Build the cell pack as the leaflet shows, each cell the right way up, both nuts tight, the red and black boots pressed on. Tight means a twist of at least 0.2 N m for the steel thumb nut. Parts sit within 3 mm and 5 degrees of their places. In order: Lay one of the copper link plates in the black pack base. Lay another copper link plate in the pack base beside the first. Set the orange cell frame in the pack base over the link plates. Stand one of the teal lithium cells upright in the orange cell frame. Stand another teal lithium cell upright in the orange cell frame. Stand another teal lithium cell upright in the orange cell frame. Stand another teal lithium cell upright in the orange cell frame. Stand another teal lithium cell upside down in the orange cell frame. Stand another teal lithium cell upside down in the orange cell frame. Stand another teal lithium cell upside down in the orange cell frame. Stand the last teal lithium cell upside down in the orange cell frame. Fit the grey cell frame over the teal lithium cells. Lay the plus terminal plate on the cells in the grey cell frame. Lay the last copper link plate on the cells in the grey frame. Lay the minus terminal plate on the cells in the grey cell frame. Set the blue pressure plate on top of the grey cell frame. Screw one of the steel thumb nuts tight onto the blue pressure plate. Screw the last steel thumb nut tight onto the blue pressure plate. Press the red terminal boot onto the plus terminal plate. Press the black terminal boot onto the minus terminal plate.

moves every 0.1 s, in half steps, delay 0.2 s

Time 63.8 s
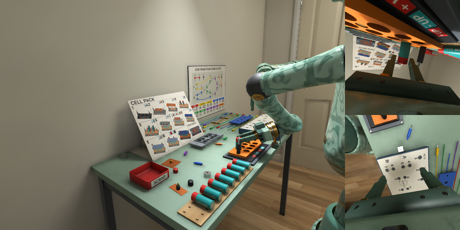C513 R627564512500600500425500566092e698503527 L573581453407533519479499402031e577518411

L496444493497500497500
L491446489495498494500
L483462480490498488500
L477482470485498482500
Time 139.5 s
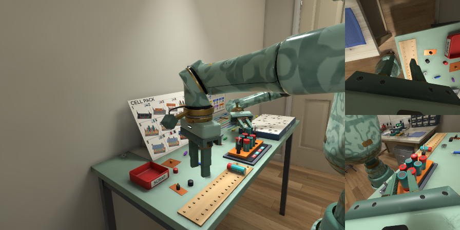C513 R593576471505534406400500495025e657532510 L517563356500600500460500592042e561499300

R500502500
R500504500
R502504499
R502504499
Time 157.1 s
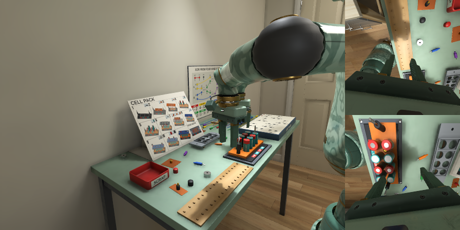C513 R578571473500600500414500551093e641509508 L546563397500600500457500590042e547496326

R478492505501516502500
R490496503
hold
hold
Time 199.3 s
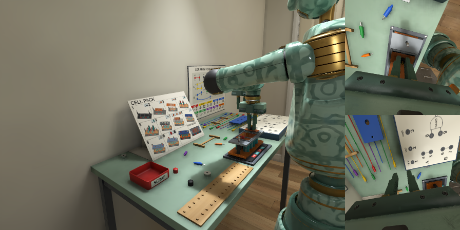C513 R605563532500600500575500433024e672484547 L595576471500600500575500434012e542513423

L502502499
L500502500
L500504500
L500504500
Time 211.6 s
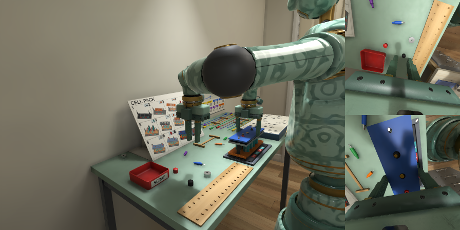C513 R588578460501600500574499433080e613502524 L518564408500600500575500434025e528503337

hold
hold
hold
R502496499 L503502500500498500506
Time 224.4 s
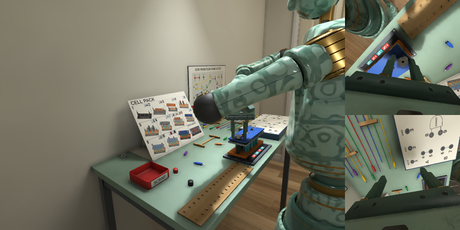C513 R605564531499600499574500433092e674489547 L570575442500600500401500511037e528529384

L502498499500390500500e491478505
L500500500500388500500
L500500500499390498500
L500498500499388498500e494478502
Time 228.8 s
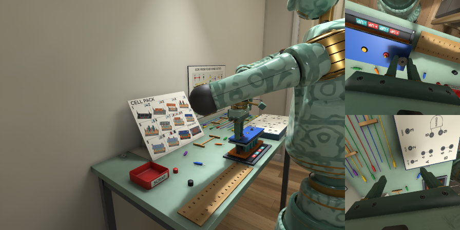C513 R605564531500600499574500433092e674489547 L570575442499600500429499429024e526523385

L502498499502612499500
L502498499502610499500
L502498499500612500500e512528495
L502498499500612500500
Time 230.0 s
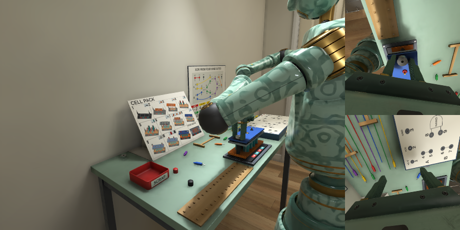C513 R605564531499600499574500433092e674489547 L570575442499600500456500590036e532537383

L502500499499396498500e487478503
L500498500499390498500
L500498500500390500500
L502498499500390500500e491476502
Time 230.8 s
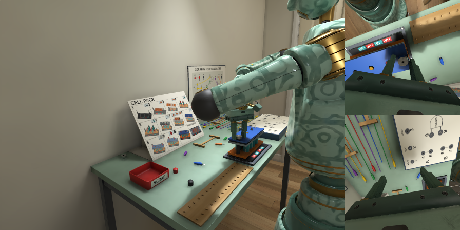C513 R605564531499600499574500433092e674489547 L570575442500600500404500470037e527527384

L499498498498388501500
L500500497498390501500e494480505
L502500499500390500500
L500498500500390500500
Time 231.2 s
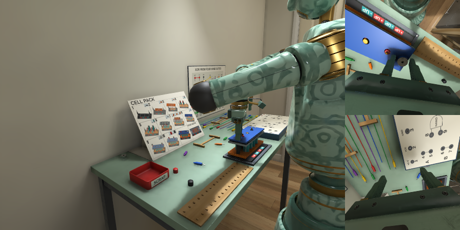C513 R605564531500600499574500433092e674489547 L570575442500600500457500410037e526521385

L500498500499390498500
L501498502499388498500e497482503
L502500499500388500500
L502500499500388500500
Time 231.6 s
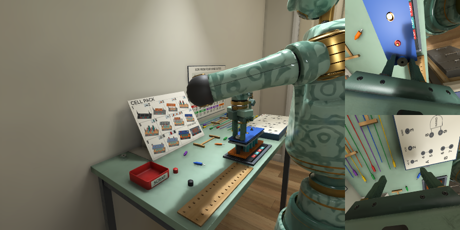C513 R605564531499600499574500433092e674489547 L570575442501600500545500411037e524517386

L502500499499390498500
L500498500499390498500e497482505
L500498500498388501500
L502500499498388501500
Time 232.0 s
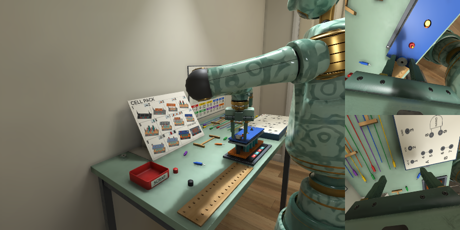C513 R605564531500600499574500433092e673488547 L570576442501600501596500472037e524512387

L500498500500390500500e498484504
L502498499500390500500
L502498499500392500500
L500500500500402500500
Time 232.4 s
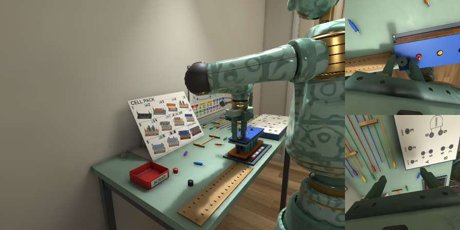C513 R605564531499600499574500433092e674489547 L570575442500600501586500551037e523508388

L500500500500420500500
L500500497499452498500e500498500
L502498499
hold
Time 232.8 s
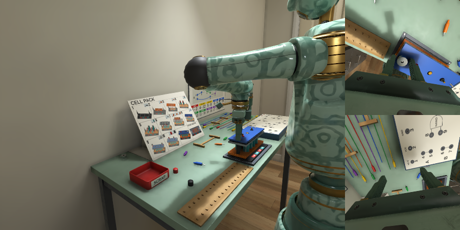C513 R605564531499600499574500433092e674489547 L570575442499600500537500593037e523504390

L500498500501500502500
hold
hold
L500500500500532500463
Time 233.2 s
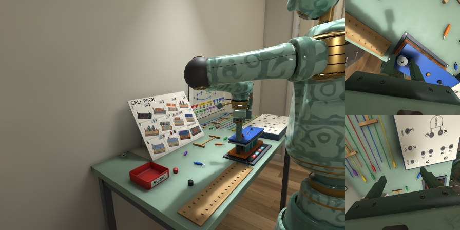C513 R605564531499600499574500433092e674489547 L570575442500600500534500594037e523505390

L500500500500566500500
L502500499500592500500
L502500499500604500500
L502500499502610499500e502526490
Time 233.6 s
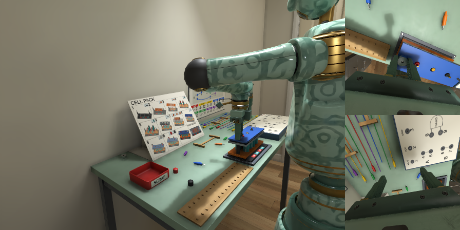C513 R605564531499600499574500433092e674489547 L570575442500600500561500579024e523505389

L502500499502612499500
L503500500500612500500
L503500500500612500500
L503500500502612499500e504526492
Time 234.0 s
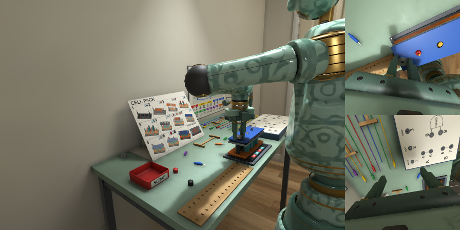C513 R605564531499600499574500433092e674489547 L570575442500600500598500521024e523510388

L503500500502612499500
L503500500502612499500
L503500500502610499500
L503500500502610499500e506526492
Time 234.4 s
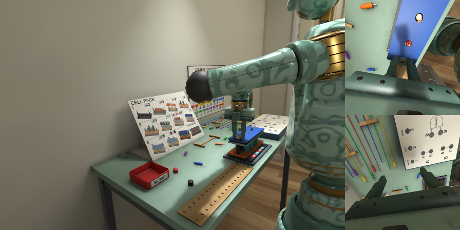C513 R605564531500600499574500433092e674489547 L570576442500600500575500434024e524514387

L503500500502612499500
L503500500502612499500
L503500500502610499500e506526495
L503500500502612499500
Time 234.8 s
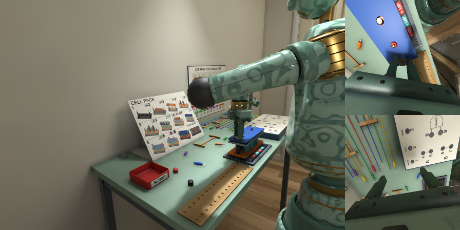C513 R605564531500600499574500433092e674489547 L570576442500600500513500401024e525518386

L503500500502612499500
L503500500502612499500
L502498499502612499500e510528494
L502498499502612499500
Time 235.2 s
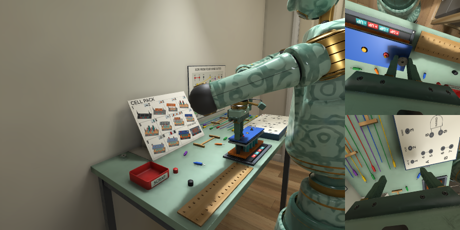C513 R605564531499600499574500433092e674489547 L570576442500600499429499429024e526523385

L502498499502610499500
L502498499502612499500
L502498499502612499500e513530494
L502498499502610499500
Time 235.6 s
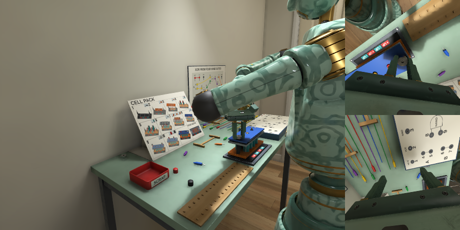C513 R605564531499600499574500433092e674489547 L570576442499600499400499503024e528528384

L502498499502608499500
L502498499502600499500
L500498500502580499500e513524497
L501498502500546500500
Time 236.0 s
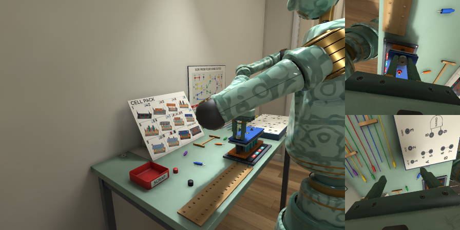C513 R605564531499600499574500433092e674489547 L570576442499600500433500574024e530533383

L501498502500512500513
L500498500500472500500
L502498499500436500500
L502500499500410500500
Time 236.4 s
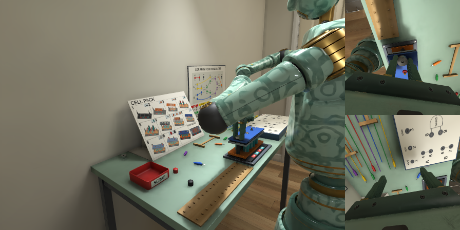C513 R605564531499600499574500433092e674489547 L570576442499600500454500589037e532536383

L502500499500396500500e491478502
L500500500499390498500
L500500500500388500500
L502500499500390500500
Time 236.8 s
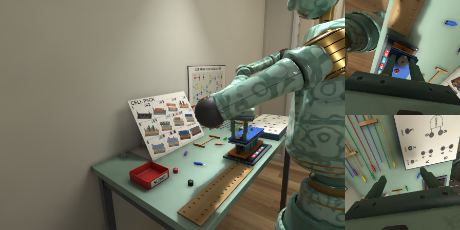C513 R605564531500600499574500433092e674489547 L570576442499600500413500550037e530532383

L502498499500390500500e490480503
L499498498499388498500
L499498498499388498500
L500498500498390501500e493478504
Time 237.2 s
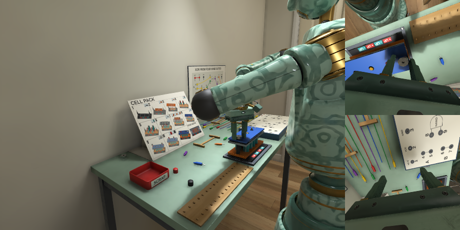C513 R605564531500600499574500433092e673489547 L570576442500600500408500461037e527526384

L502500499498388501500
L502500499500388500500
L500500500500390500500
L500498500499388498500e495480504
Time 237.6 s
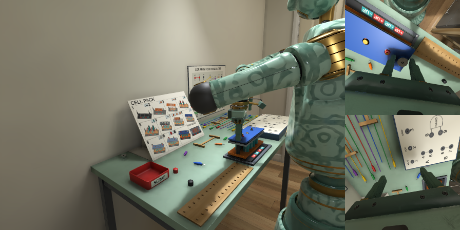C513 R605564531499600499574500433092e674489547 L570576442500600500466500406037e526522385

L502498499499388498500
L502498499500388500500
L502500499498390501500e495480507
L500500500499388498500
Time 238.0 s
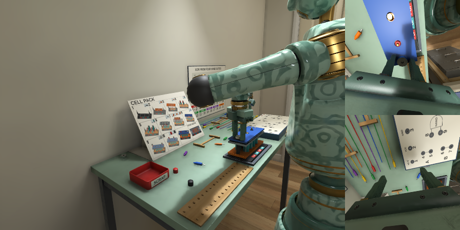C513 R605564531499600499574500433092e674489547 L570576442501600500536500407037e524517386

L500500500499388498500
L500498500500390500500e498484504
L500498500498388501500
L502500499500388500500
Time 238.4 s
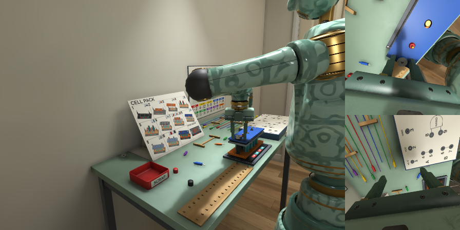C513 R605564531500600499574500433092e674489547 L570576442500600500596500472037e524513387

L502500499500388500500
L502498499499390498500
L500498500499392498500e500484506
L500500500500404500500
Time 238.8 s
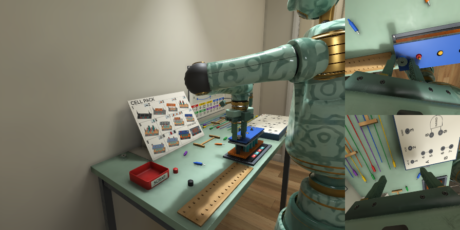C513 R605564531500600499574500433092e674489547 L570576442500600501586500552037e523508388

L502500499500420500500
L502498499500452500500
hold
hold
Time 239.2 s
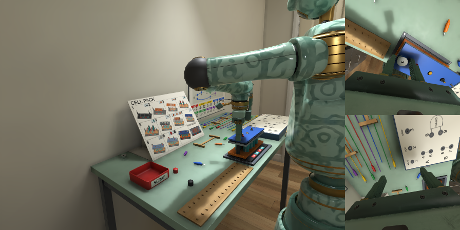C513 R605564531500600499574500433092e674489547 L570576442500600500537500593037e523505389

hold
L500500500500532500463
L502500499500566500500e500516494
L502500499500590500500
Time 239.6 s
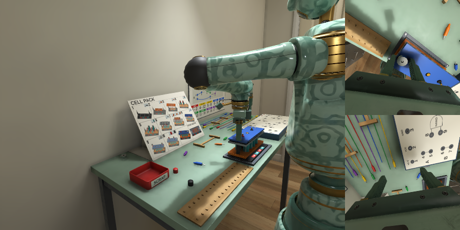C513 R605564531499600499574500433092e674489547 L570576442500600501537500593037e523504390

L502498499500604500500
L502498499502610499500
L502498499502612499500e502526490
L503498500500612500500
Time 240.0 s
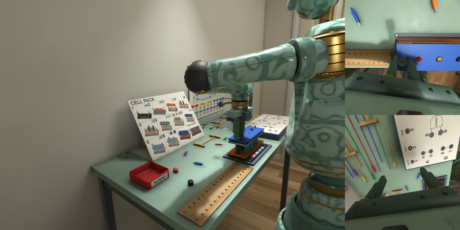C513 R605564531500600499574500433092e674489547 L570576442500600500587500549024e523507389

L503498500502612499500
L503498500502612499500
L503498500502612499500
L503498500502610499500e505524493
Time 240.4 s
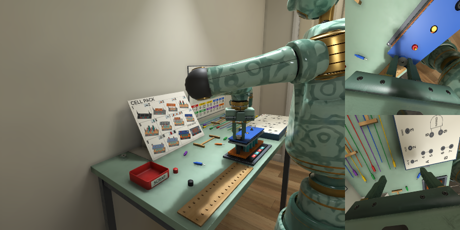C513 R605564531500600499574500433092e674489547 L570576442500600500595500469024e524512387

L503498500502610499500
L503498500502612499500
L503498500502612499500
L503498500502612499500e505526493
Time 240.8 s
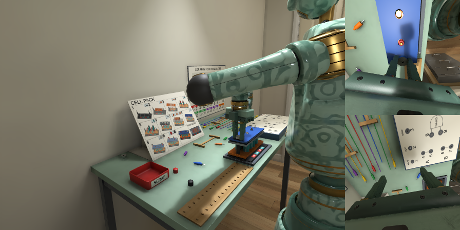C513 R605564531500600499574500433092e674488547 L570576442500600500543500410024e524516386

L503498500502610499500
L503498500502612499500
L503498500502612499500
L503498500502612499500e509528492
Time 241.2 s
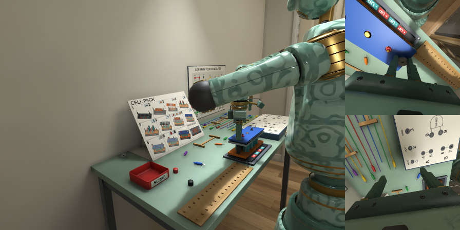C513 R605564531500600499574500433092e674489547 L570576442500600499464499407024e525521386

L502498499502610499500
L502498499502610499500
L502498499502610499500
L502498499502612499500e510528494
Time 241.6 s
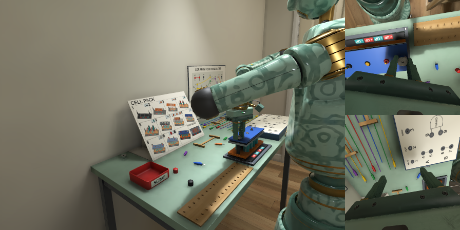C513 R605564531499600499574500433092e674489547 L570576442499600499411499454024e527525385

L502498499502612499500
L502498499502612499500
L500498500502610499500e513528494
L500498500502598499500
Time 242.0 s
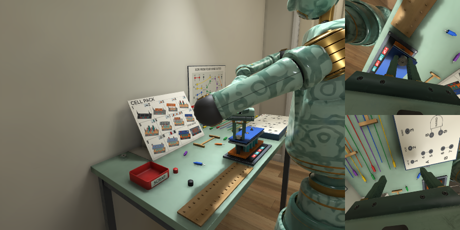C513 R605564531500600499574500433092e674489547 L570576442499600500410499543024e529531384

L500498500500580500500
L500498500500546500500
L500498500500512500513
L500498500500472500500
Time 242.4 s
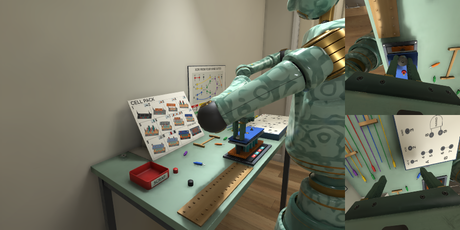C513 R605564531499600499574500433092e674489547 L570576442499600500454500589024e531535383

L502498499500438500500e494488502
L502500499500410500500
L502500499499394498500
L500500500499390498500
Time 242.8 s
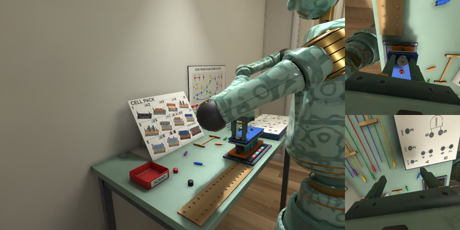C513 R605564531499600499574500433092e674489547 L570576442499600500438500579037e531534383

L500498500500390500500e490478503
L502498499500390500500
L502500499500388500500
L500500500500388500500e493476504
